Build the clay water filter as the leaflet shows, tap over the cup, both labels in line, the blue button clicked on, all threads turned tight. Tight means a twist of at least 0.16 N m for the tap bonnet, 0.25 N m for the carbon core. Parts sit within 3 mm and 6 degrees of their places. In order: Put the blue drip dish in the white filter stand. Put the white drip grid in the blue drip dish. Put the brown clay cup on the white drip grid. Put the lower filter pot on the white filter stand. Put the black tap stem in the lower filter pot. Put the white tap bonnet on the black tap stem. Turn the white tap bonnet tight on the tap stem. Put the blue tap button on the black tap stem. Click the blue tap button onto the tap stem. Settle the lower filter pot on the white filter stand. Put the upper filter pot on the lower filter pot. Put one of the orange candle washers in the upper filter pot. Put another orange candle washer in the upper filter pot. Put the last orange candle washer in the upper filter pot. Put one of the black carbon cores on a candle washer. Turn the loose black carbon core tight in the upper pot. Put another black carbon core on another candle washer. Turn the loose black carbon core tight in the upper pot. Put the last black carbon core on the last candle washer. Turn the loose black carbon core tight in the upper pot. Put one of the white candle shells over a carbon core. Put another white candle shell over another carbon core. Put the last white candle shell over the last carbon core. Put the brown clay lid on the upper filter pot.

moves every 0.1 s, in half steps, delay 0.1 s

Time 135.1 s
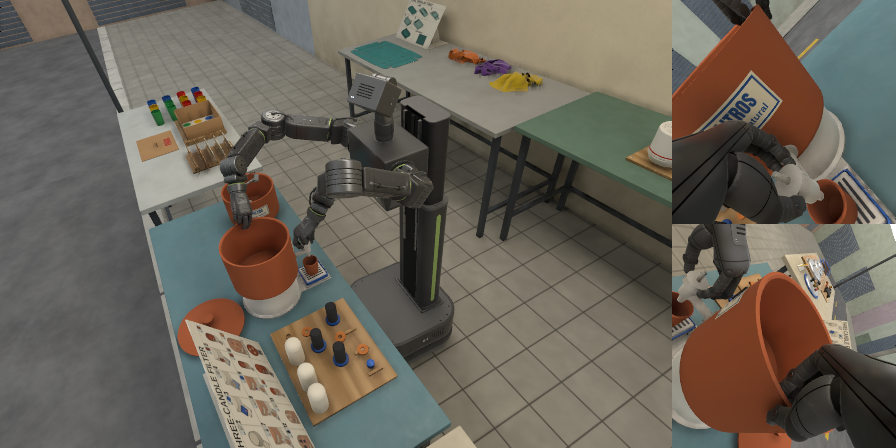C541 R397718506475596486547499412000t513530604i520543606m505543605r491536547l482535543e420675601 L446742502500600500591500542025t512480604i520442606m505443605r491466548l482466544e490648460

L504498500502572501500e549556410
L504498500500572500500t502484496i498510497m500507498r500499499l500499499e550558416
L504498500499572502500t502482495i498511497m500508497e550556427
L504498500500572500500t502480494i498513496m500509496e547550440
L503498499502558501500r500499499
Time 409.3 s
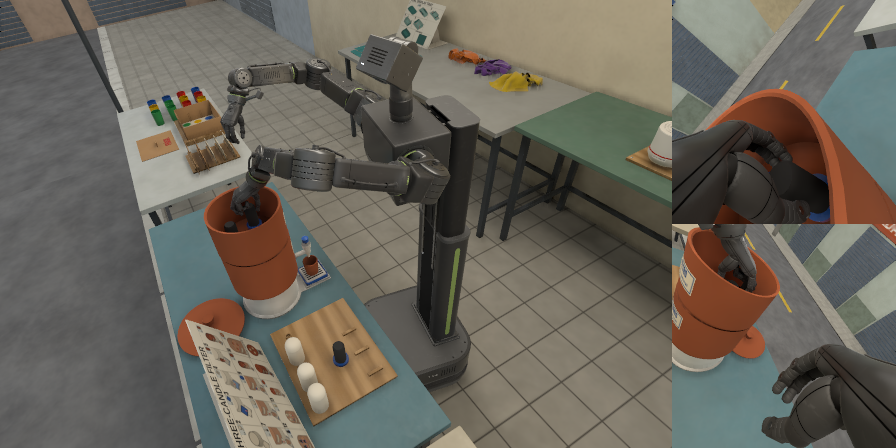C541 R394668566500600500451500413022t513522605i520557605m505556605r492534556l482533550e468639621 L409692494501600501597499523038t513485605i520435605m505435605r492466555l482467550e473623440

L506498499500522500500i500505500m500505500
L505498496498582499500t500499500i500502500m500502500
L505500496500624500500t500491498i500503499m500503499r500500499l500500499e519522406
L507498497500638500500t501484497i499505499m500506498r500500497l500500498
L506498499500642500500t501478495i499509498m500509497
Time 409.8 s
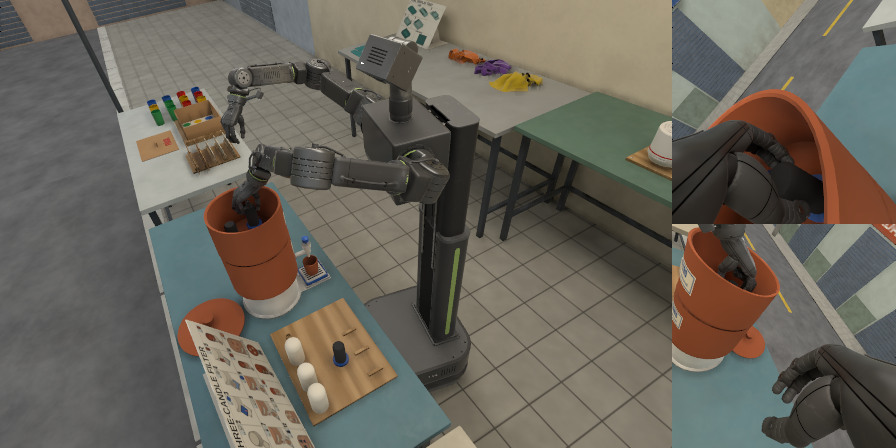C541 R394668566500600500451500413022t513522605i520557605m505556605r492534556l482533550e468639621 L409692494501600500600499499031t513483604i520440605m505439605r492466555l482467549e475625433

L504498498502640501500t500481495i499510498l501500498
L502498497502638501500t500481495i499512497m500511496r500500498l501500498
L500498496503636502500r500500498
L500498496502638501500r500500498l500500498
L502498497503638499500t500484496i499510498m499509498e460586560
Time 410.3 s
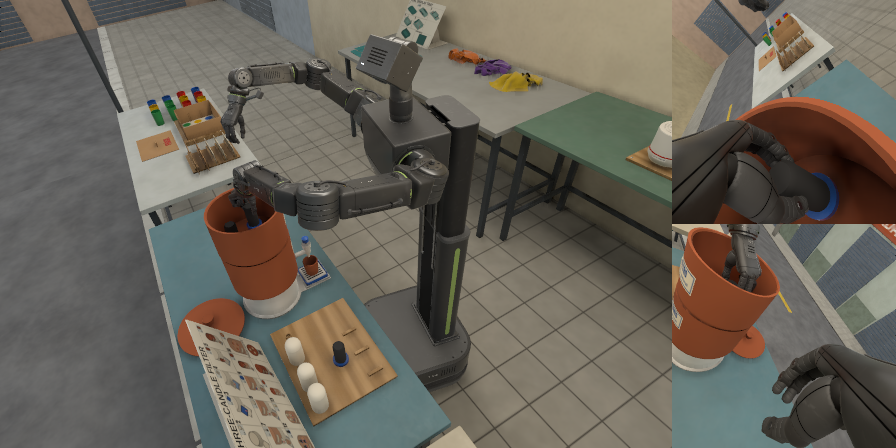C541 R394668566500600500451500413022t513522605i520557605m505556605r492534556l482533550e468639621 L409692494500600498561498421029t514481604i520440605m506439605r492466552l483467547e474639423

L504498498506608499500t499493498i500504499m500504499l500500499
L504498498506564499500t499500500i499500500m500499500r500500501l500500501
L504498498503492499500t499501500i500499500
L504498498500426500500t499501500i500498500m500498500e524464454
L504498498500384500500t499502500i500498500m500498500
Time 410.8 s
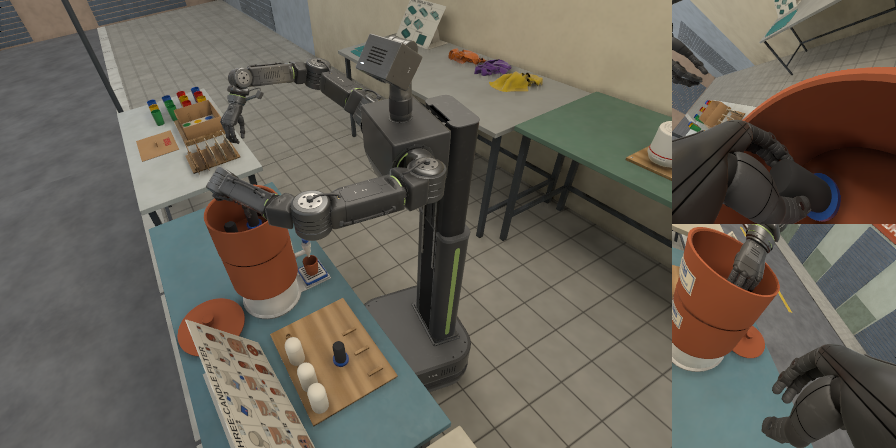C541 R394668566500600500451500413022t513522605i520557605m505556605r492534556l482533550e468639621 L409692494500600500502500400032t515483604i520438605m506438605r492466551l482467546e469651431

L506496499502368501500t499505500i500496500m500495500
L506496501503366502500i500495500r500500502l500500501
L505496503503368502500i500496500e518380535
L505498503503368502500t499502500i500499500r500500503l500500501e505402560
L502498501503362502500l500500501e491440572
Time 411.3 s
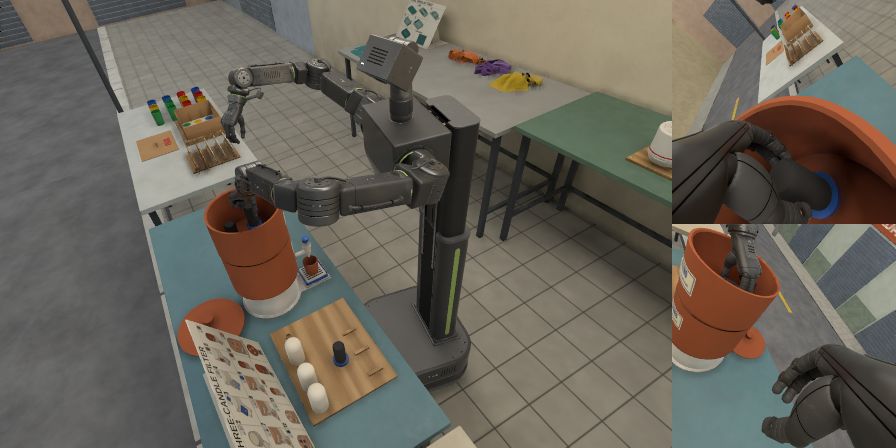C541 R394668566500600500451500413022t513522605i520557605m505556605r492534556l482533550e468639621 L409692494500600498579499439042t514488604i520432605m506433605r492466553l482467547e476632425

L501498498503358502500t499497500m500501500r500500502l500500503
L499496497501356503500t500490499i499504500m500504500r499500500l500500501
L501496498501378503500t500495500i500505500m500505500r500500501l500500502e476492596
L503496499499420502500t500496500i500505500m500505500
Lt500501500i500505500m500505500
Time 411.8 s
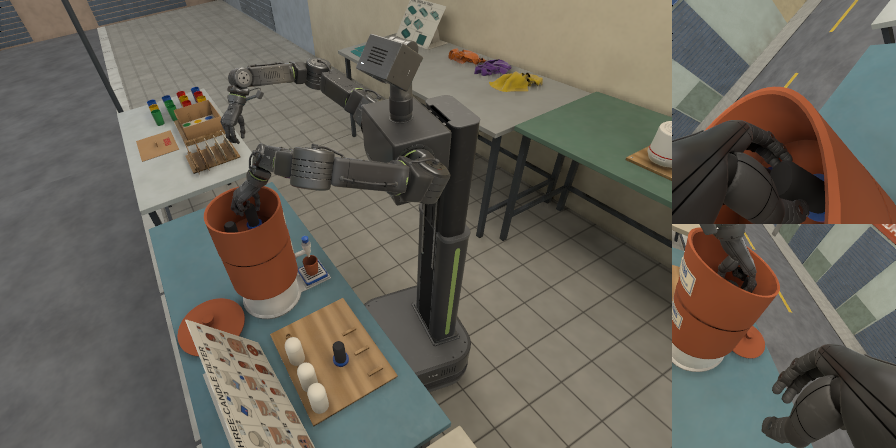C541 R394668566500600500451500413022t513522605i520557605m505556605r492534556l482533550e468639621 L409692494500600501595500531036t512484604i520436605m506436605r491466555l482467549e472623441

L503498499i500505500m500505500
Lt501495500i500502500m500502500
Lt501486498i499504499m499505498r500500498l501500498
Lt502478495i499507498m499507497
Li499508498m499508497r500500497
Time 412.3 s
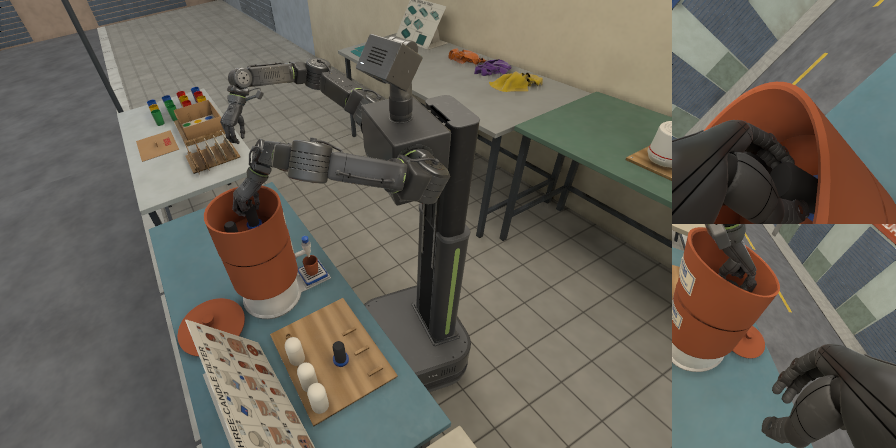C541 R394668566500600500451500413022t513522605i520557605m505556605r492534556l482533550e468639621 L409692494500600500588500547031t512484605i520440605m506440605r492466555l482467550e472623446

Lt502478494i499511498m500511497l501500498
Lt502479494r500500498
L502500497500524500500r500500498l500500498
L504500498500568500500i499510497r500500498l500500498
L504500498500610500500e519514413
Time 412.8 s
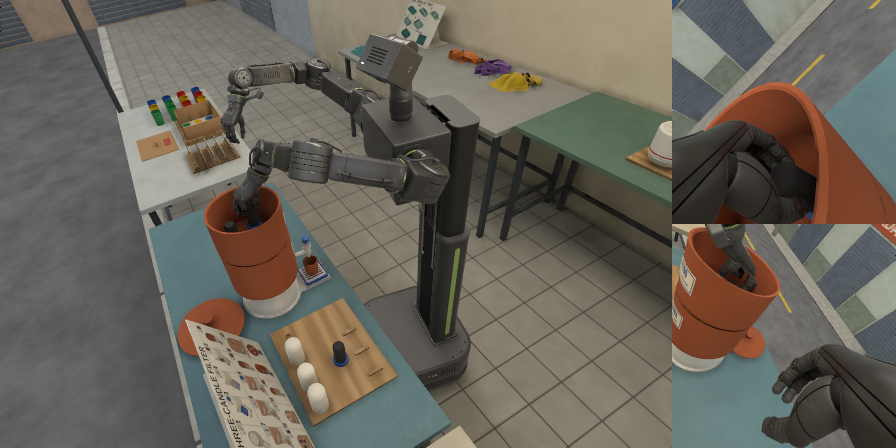C541 R394668566500600500451500413022t513522605i520557605m505556605r492534556l482533550e468639621 L409692494500600500591500541029t513482604i520441605m505440605r492466552l483467547e472623445

L507500497500634500500r500500498l500500498
L505500496500640500500
L504500498500640500500
L504500498502638501500t499480494r500499498l500499498
L502500497502636501500
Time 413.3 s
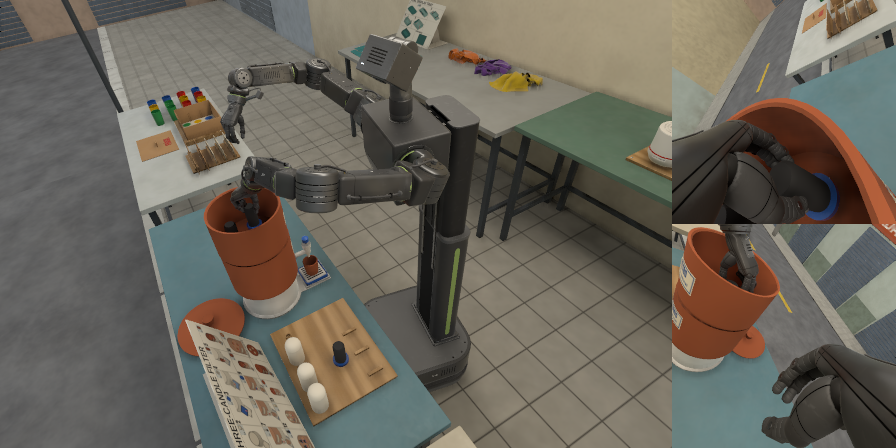C541 R394668566500600500451500413022t513522605i520557605m505556605r492534556l482533550e468639621 L409692494501600498587499450029t514482604i520440605m505440605r492467549l482467545e475629427

L503500495502638501500
L503500495503640499500e465594542
L502500497504628500500t499487497i499507499m500507498
L502498497506588499500t500498500i500501500m500502500
L504498498503530499500t500501500i500499500m500499500
